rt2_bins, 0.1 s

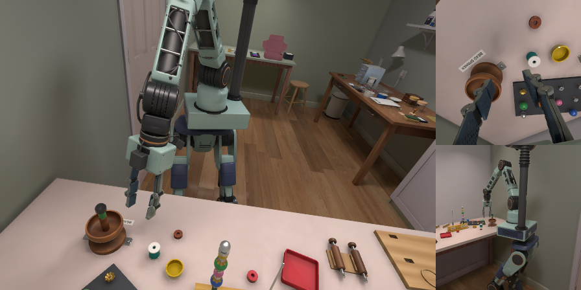R 504 -264 920, 17 -19 -97, 63 78 -4, 54. Base. Camera 915 -210 1389, -80 24 -55, 21 97 13

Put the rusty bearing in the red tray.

0 128 134 125 118 135 167 155 128 128 128
